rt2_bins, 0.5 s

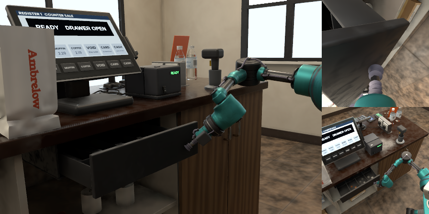R 550 -191 26, 72 -20 -67, -68 1 -73, 40. Camera 652 734 344, -3 -98 -19, -100 3 -3

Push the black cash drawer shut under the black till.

0 188 68 128 126 118 85 0
